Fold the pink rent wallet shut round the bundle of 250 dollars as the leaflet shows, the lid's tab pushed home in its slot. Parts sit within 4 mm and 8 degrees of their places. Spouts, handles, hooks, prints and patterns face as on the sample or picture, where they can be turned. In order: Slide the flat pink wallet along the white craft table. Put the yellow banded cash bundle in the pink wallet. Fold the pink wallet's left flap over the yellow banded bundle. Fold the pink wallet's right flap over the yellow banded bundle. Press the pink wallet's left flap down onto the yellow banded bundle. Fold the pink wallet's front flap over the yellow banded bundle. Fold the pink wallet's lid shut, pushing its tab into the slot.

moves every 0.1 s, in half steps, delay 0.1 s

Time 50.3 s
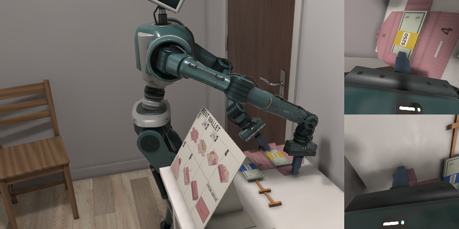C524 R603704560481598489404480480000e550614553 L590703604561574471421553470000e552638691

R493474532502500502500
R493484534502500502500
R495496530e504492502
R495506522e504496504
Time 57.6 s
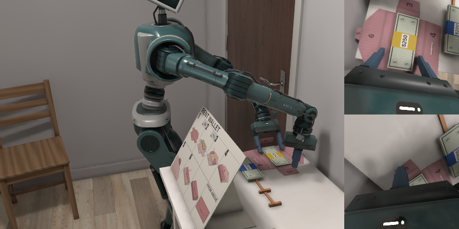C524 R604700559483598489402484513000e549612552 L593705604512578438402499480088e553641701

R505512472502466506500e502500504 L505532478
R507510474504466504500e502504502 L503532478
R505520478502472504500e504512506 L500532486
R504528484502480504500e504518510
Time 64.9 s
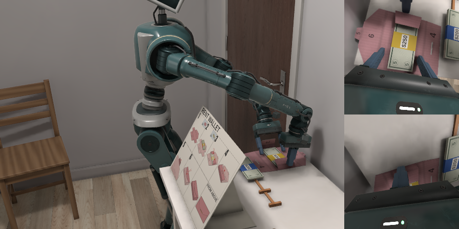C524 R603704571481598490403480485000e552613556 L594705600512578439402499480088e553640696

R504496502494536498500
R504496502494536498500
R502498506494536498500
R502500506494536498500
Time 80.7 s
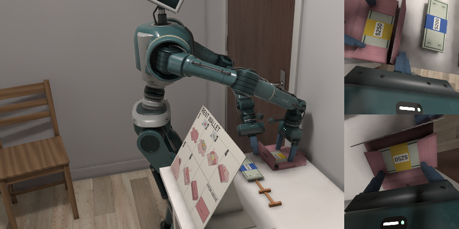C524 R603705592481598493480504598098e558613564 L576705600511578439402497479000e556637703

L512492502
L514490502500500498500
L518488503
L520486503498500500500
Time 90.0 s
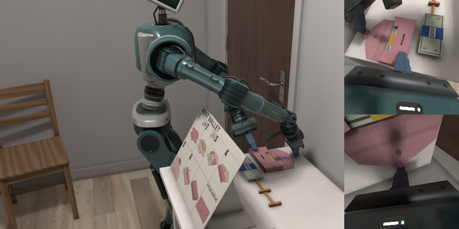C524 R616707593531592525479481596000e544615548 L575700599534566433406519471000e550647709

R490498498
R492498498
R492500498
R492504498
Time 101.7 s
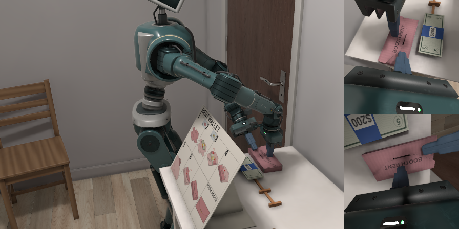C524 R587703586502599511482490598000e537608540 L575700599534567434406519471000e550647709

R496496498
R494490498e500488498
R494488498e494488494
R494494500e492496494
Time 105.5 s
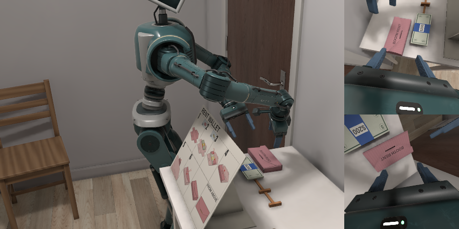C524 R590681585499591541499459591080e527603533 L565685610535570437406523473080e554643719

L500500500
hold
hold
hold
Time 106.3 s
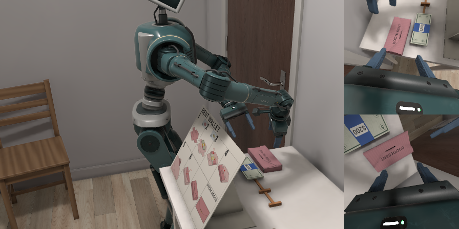C524 R590682585499591541499459591080e527603533 L565685610535570437406523473080e554643719

done
